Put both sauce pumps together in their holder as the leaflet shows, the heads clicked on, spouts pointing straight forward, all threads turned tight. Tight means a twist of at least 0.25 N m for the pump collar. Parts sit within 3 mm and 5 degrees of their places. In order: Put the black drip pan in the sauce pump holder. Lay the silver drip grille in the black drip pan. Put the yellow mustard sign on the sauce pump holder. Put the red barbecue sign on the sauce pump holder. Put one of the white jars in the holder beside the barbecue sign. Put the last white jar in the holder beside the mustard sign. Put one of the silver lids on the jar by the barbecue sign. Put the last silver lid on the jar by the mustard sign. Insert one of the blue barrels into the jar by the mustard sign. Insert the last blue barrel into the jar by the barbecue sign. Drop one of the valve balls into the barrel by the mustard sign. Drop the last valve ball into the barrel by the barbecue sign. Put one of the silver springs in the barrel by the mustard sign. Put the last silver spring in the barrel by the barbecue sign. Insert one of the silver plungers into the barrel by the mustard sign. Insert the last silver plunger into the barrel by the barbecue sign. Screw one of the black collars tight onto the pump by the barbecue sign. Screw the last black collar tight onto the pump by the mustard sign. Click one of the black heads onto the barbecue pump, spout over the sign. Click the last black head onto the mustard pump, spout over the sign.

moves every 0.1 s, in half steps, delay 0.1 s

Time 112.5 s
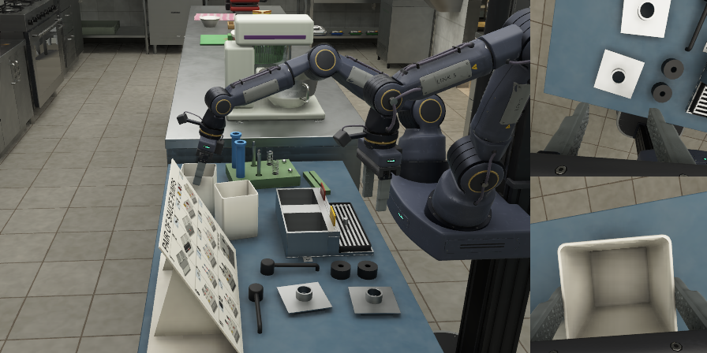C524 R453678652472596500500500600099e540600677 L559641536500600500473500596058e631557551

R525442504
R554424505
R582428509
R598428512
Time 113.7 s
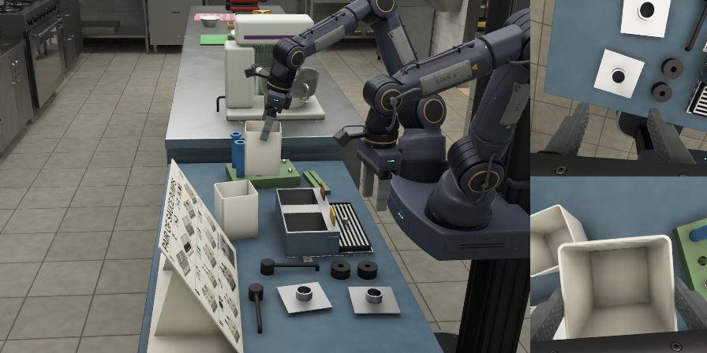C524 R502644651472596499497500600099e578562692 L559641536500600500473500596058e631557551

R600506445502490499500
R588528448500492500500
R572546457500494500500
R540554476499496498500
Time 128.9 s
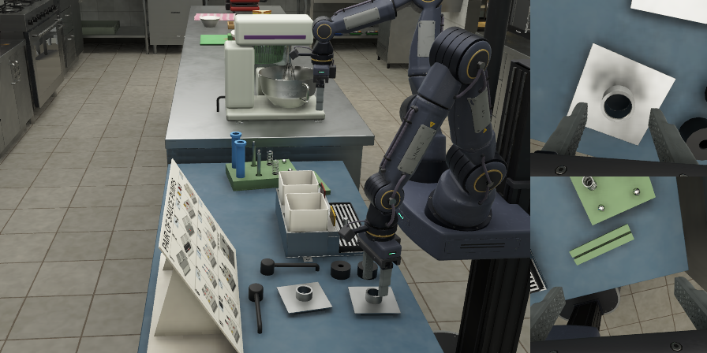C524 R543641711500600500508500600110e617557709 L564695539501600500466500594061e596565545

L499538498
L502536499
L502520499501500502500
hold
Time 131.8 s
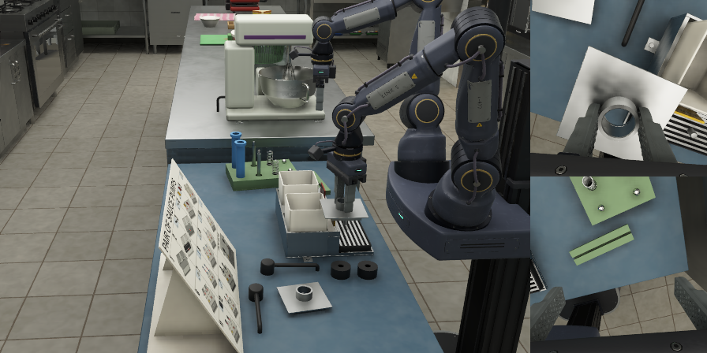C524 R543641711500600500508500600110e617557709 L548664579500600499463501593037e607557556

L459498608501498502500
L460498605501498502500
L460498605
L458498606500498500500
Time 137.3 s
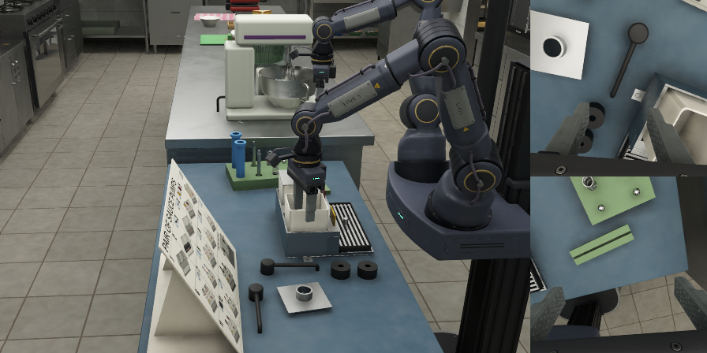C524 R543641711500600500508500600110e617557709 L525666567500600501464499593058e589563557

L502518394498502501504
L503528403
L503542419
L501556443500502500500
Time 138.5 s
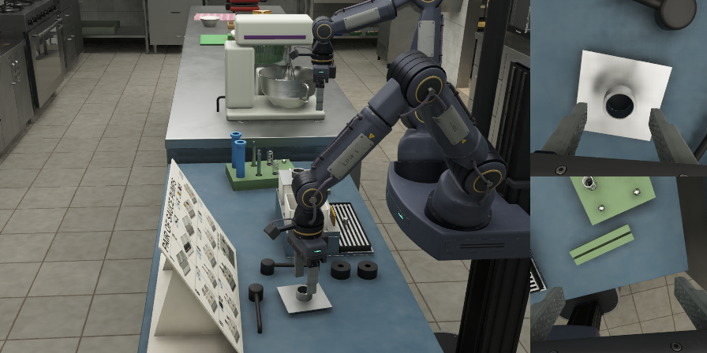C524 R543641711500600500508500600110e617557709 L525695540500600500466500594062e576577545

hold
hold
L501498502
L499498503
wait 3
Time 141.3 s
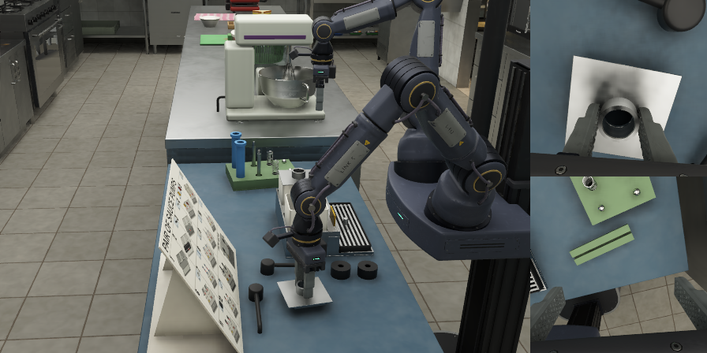C524 R543641711500600500508500600110e617557709 L524697540500600500466500594037e574578545

L501400521500502500500
L504406542
L505424567500504500500e538466521
L506440585500506500500
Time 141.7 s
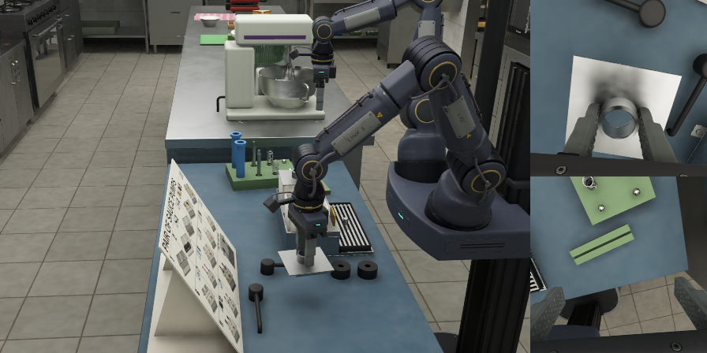C524 R543641711500600500508500600110e617557709 L525678544500600500466500594037e585569549

L508454600500508500500
L508466604500508500500
L507470610500508500500
L507470610502508499500
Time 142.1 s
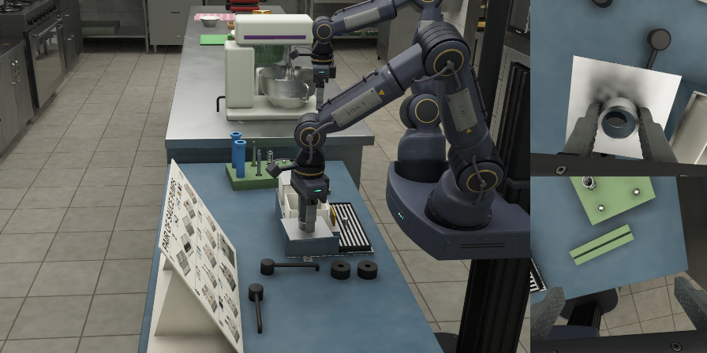C524 R543641711500600500508500600110e617557709 L526668563500600500471500596037e589564554

L508472607502508499500
L507472610500508500500
L508474607500508500500
L507480598500508500500
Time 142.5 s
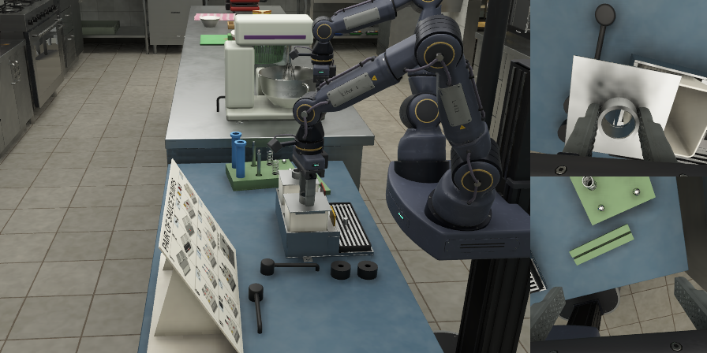C524 R543641711500600500508500600110e617557709 L527663586500600500476500597037e589562562

L506502569
L504522537502504499500
L503522510502502499500
hold
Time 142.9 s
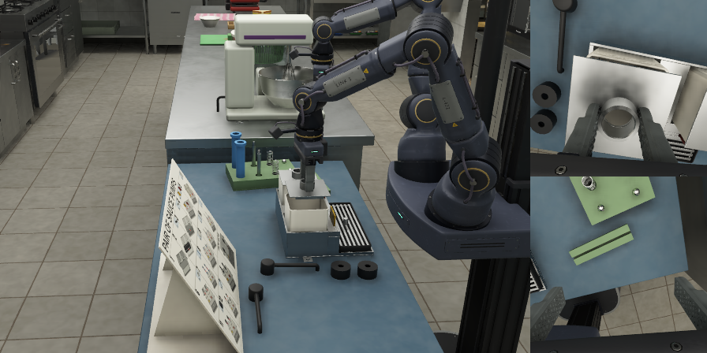C524 R543641711500600500508500600110e617557709 L528663601500600499480501598037e585563568

hold
L502496499
L502500499
L502508499
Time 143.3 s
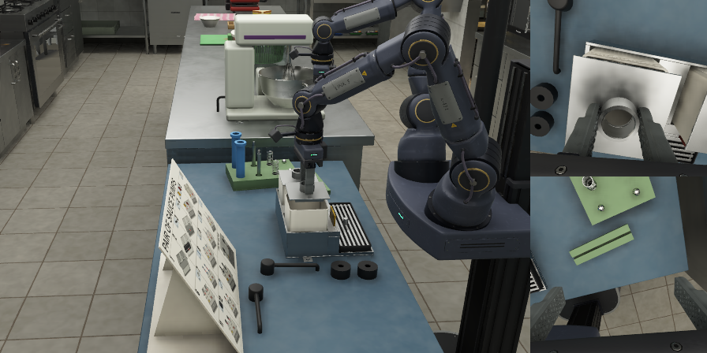C524 R543641711500600500508500600110e617557709 L528664601501600500481500598037e585563568

L503518498
L503522498501500502500
L502522499
L502520499
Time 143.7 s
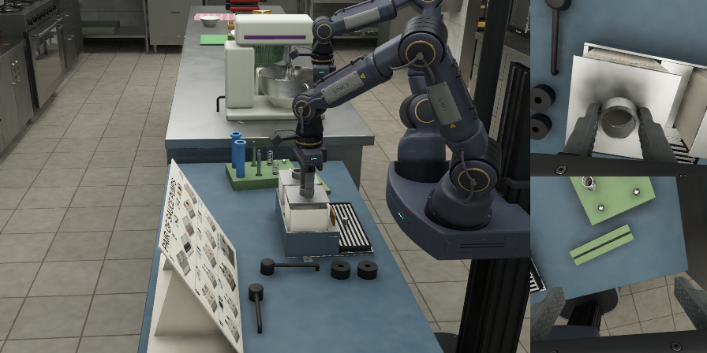C524 R543641711500600500508500600110e617557709 L528668601500600500481500598037e583564568

L502516499
L502508499
L502502499
hold
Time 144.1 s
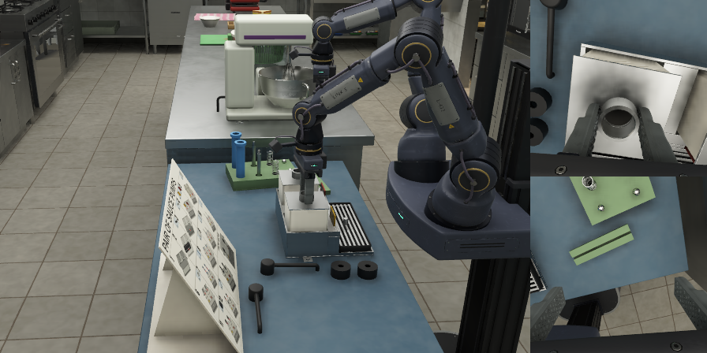C524 R543641711500600500508500600110e617557709 L528671601500600500481500598037e581565569

hold
L502500499500500500515
hold
hold
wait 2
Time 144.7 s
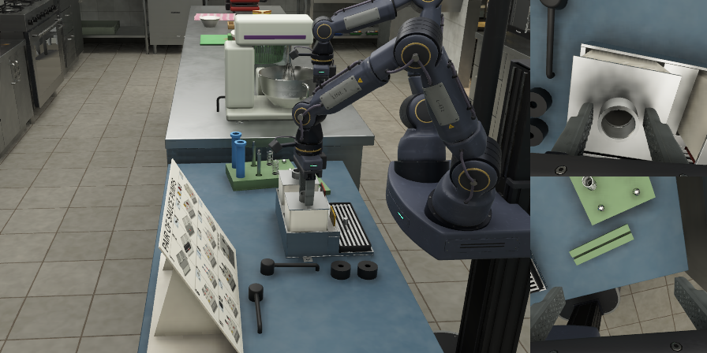C524 R543641711500600500508500600110e617557709 L528671601500600500481500598052e581565569

hold
L503498501
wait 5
L502500496
hold
hold
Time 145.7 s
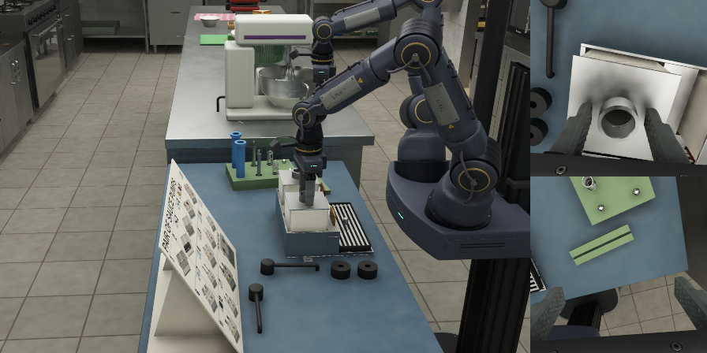C524 R543641711500600500508500600110e617557709 L528671601500600500481500598052e581565569

hold
R477508493500500500495 L503470498
R450518486500502500486 L507444491
R425526479500504500500 L519438461500498500500
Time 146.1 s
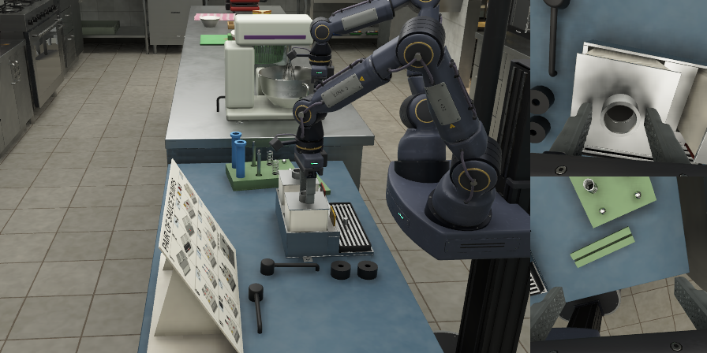C524 R540642710500600500508500600110e615557709 L528668601500600500481500598052e582564569

R412530478500504500477 L536452427500496500503
R405534473 L546460405
R405534473501504502492 L549464403500498500500
R401534475499504503500 L550464400500498500500
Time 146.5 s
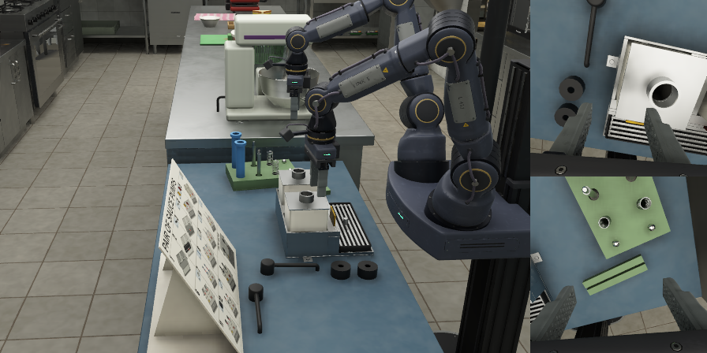C524 R521649705501600500511500599080e596559708 L535658586500600500479500598053e595559561

R405534477499504503491 L549466403500496500500
R405534477501504502500 L548466401
R404534476501506502492 L548466401499496498503
R405534477 L548466401
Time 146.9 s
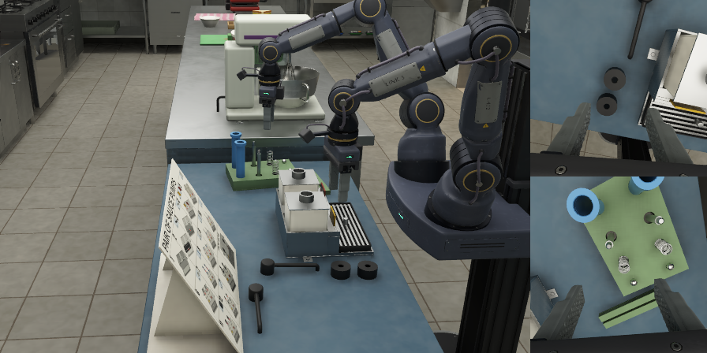C524 R501656700500600500514500599063e575566704 L545651566499600501477499597058e612557553

R411532479498504501496 L549466403
R428524485 L548466404497498499500
R447516489501502502500 L544468409498496501500
R474508495 L536474427
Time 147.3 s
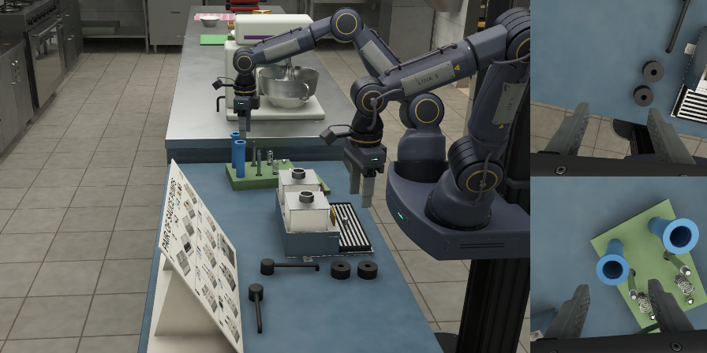C524 R484663696501600499516500599058e559577700 L554644545500600500475500597058e626557551

L528480446499498498500
L516488472
hold
hold
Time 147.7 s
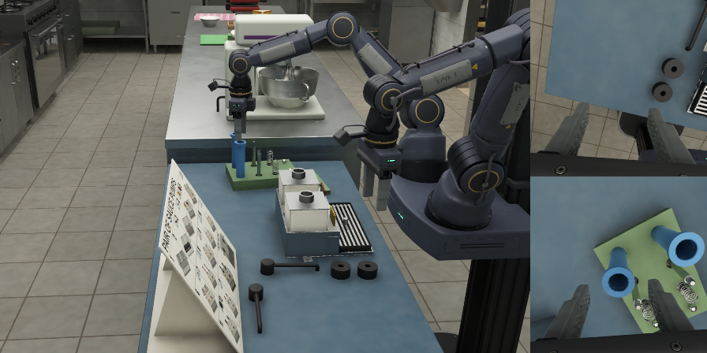C524 R482663696500600500517500599058e556580699 L559641536500600500474500597058e632557551

hold
hold
hold
L501500502
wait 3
R503512501
R501524502500502500500
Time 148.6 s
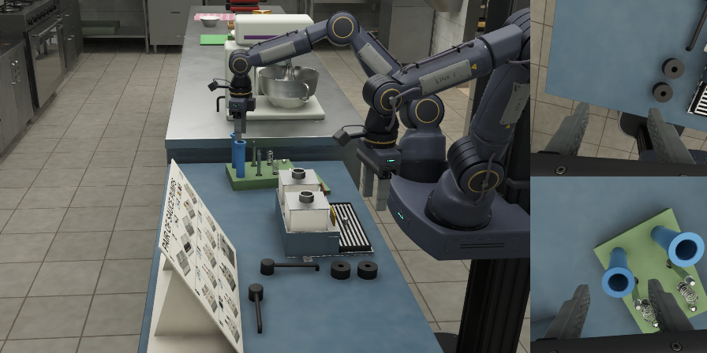C524 R482663696500600500517500599058e556580699 L559641536500600500474500597058e631557551

R501532502
R502526499
R503516501
hold
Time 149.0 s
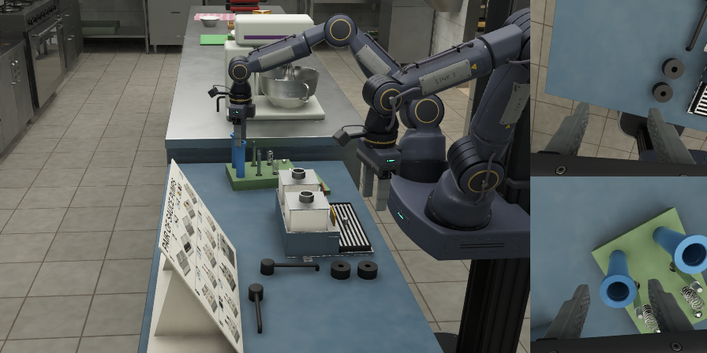C524 R481669696500600500518500598058e554581699 L559641536500600500474500597058e631557551

hold
R502498499498500501465
hold
hold
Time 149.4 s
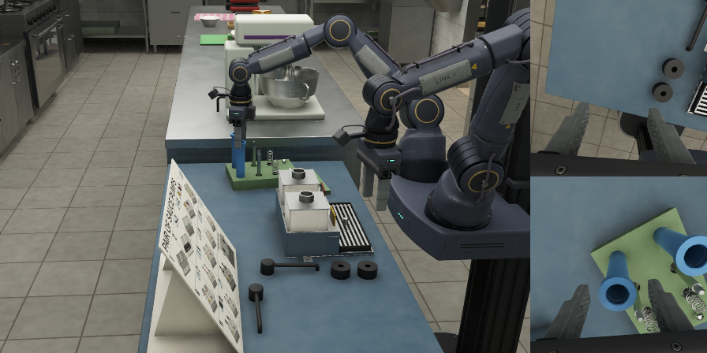C524 R481670696500600500518500598058e554582699 L559641536500600500474500597058e631557551

hold
hold
hold
hold
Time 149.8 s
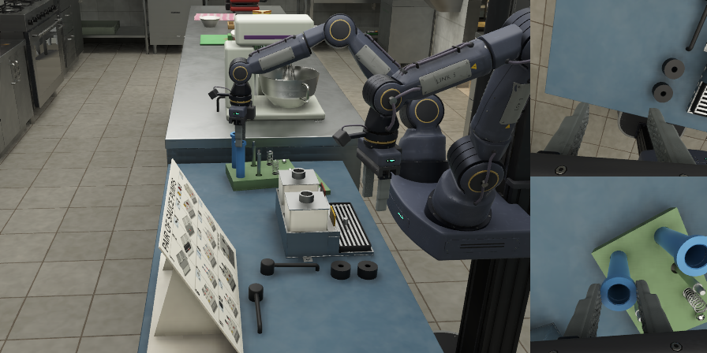C524 R481670696500600500518500598033e554581699 L559641536500600500474500597058e631557551

hold
hold
hold
R502498499
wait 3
R503470501
R503444501
R502424499
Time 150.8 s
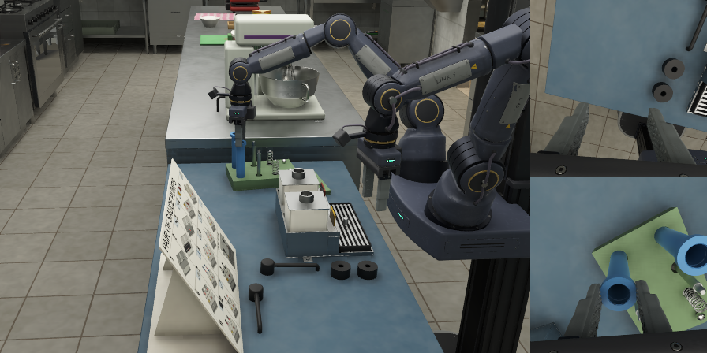C524 R481668696500600500518500598033e555581699 L559641536500600500474500597058e631557551

R502424499
R502420496
R507420489500498500500
R516420472
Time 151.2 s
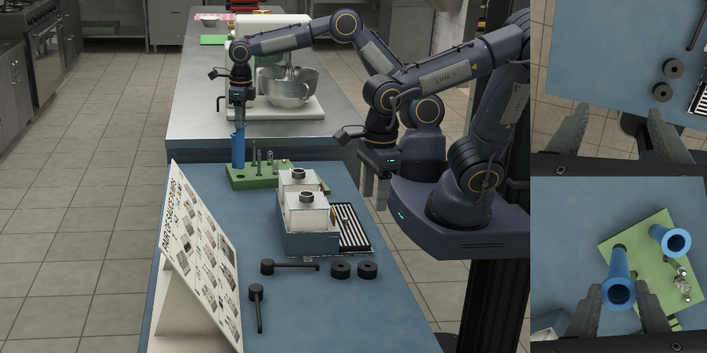C524 R481653695500600500518501598033e558577698 L559641536500600500474500597058e631557551

R526426454502496499500
R536442432502494499500
R545458415500492500500
R551470402498492501500
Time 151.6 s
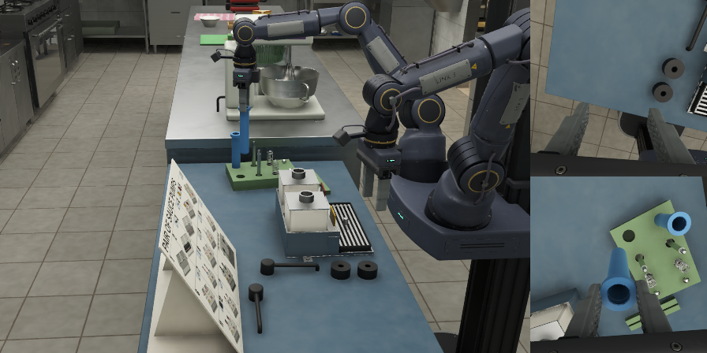C524 R486638687500600500515500599033e564571695 L559641536500600500474500597058e631557551

R554478398500492500500
R553482394499492498500
R553482394499492498500
R554484396500492500500e516488479
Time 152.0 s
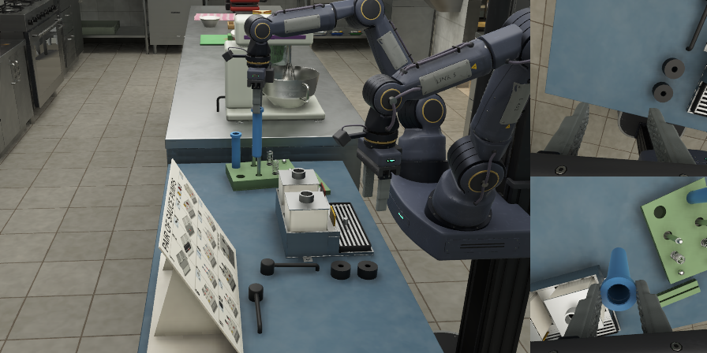C524 R496633665499600500509500600033e571565690 L559641536500600500474500597058e631557551

R556482395500490500500e514490477
R556482395498490501500
R554482396497492499500
R553484397499492498500
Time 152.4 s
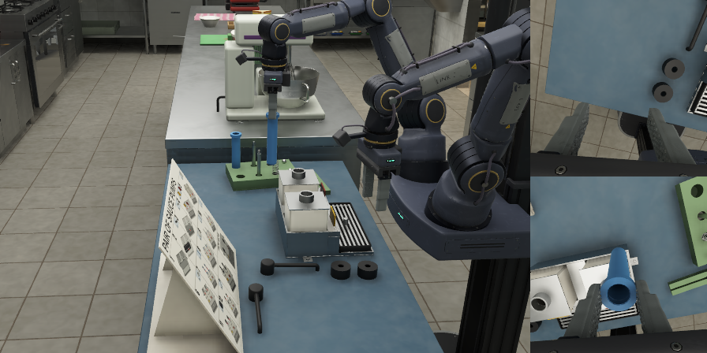C524 R507630643499600500503500600033e574563684 L559641536500600500474500597058e631557551

R554484396500492500500
R556484395500490500500
R554482398498492501500
R552484399498492501500
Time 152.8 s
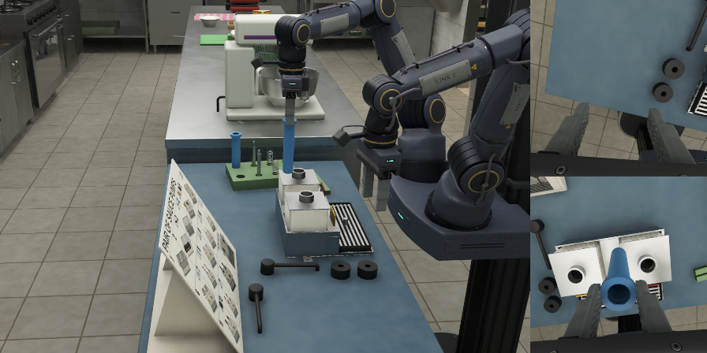C524 R518627621499600500497500600033e575562675 L559641536500600500474500597058e631557551

R549488406498492501500
R538508431499494498500
R522528463
R508524490
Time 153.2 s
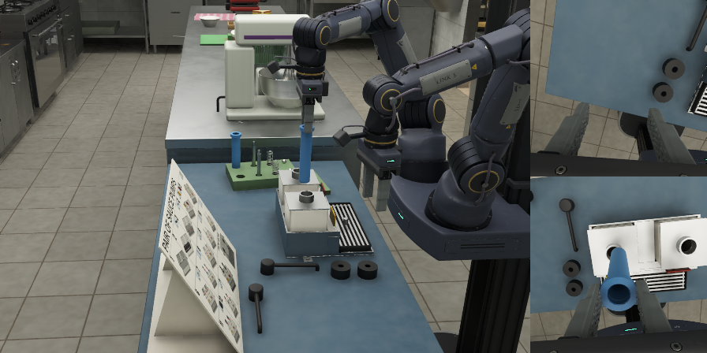C524 R527625602499600500491500600033e575564665 L559641536500600500474500597058e631557551

R503508501
hold
hold
hold
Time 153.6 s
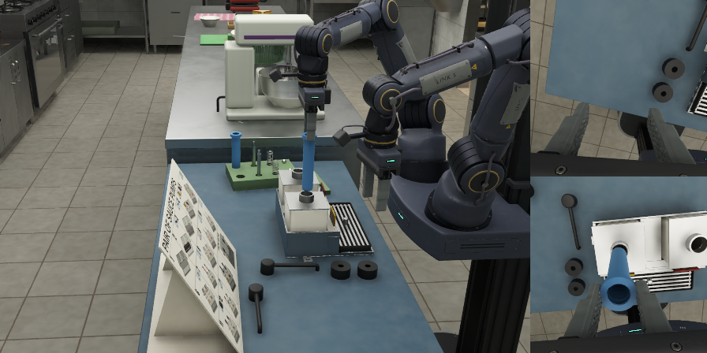C524 R528629601500600499491501600033e575564664 L559641536500600500474500597058e631557551

hold
R500498504
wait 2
R502498503
hold
R502500503
R502508503
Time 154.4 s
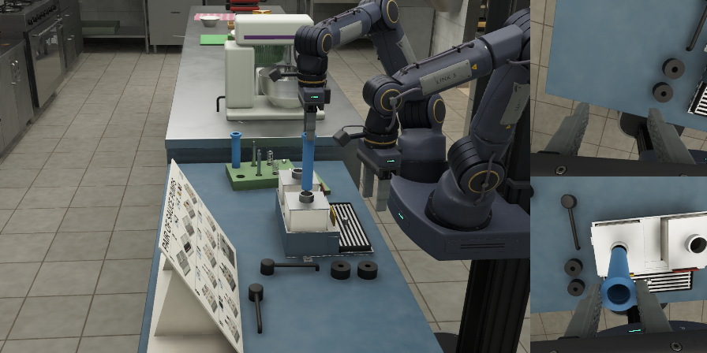C524 R528629601500600499491501600033e575564664 L559641536500600500474500597058e631557551

R505518504501498502500
R505520504
R504516502
hold
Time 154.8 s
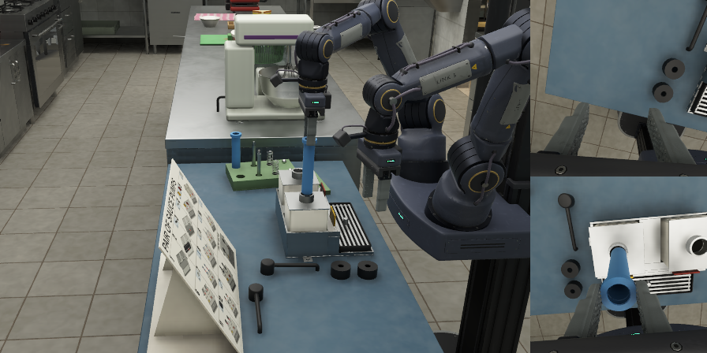C524 R528632601499600500490500600033e575564664 L559641536500600500474500597058e631557551

hold
R502500503
hold
R502502503
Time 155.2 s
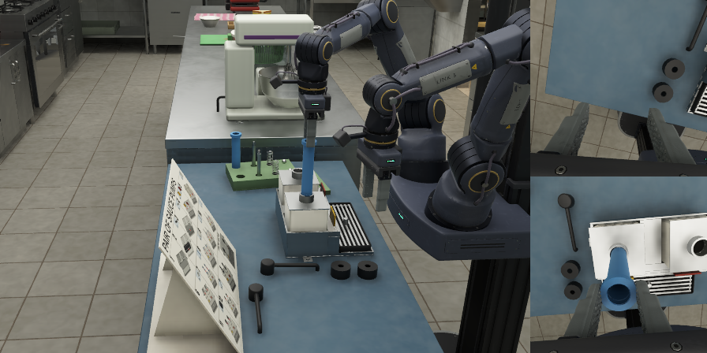C524 R528633601499600500491500600033e575564664 L559641536500600500474500597058e631557551

R501522502
R501546502
R501568502
R504578502
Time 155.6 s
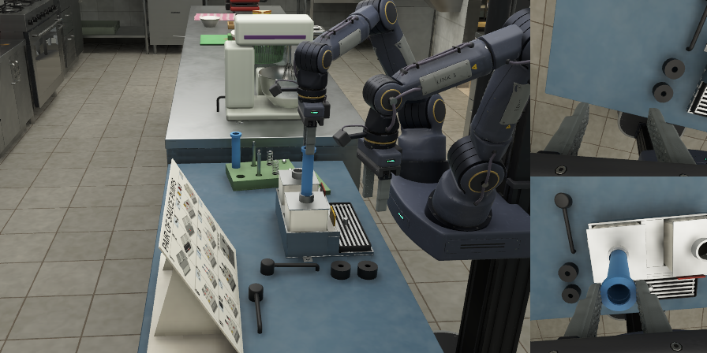C524 R528640601499600500491500600033e574565664 L559641536500600500474500597058e631557551

R504582502
R501578502
R501574502
R502568503
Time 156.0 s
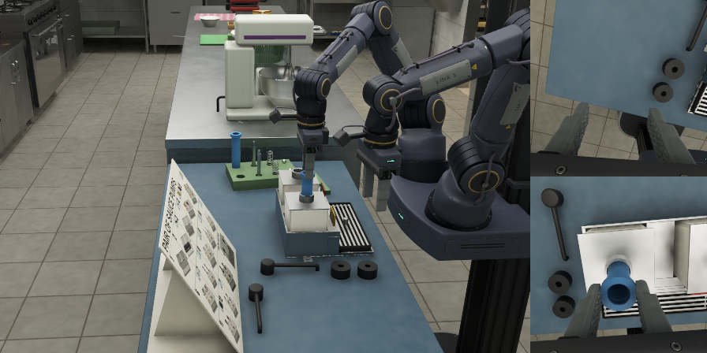C524 R528657601499600500490500600033e571567661 L559641536500600500474500597058e631557551

R502550503
R502534503
R501516502
R501504502
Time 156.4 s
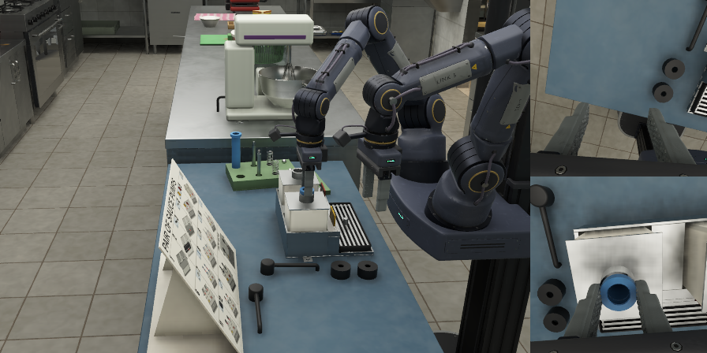C524 R528667601499600500491500600033e568570659 L559641536500600500474500597058e631557551

hold
hold
R504498502500500500517
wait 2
R501498502
hold
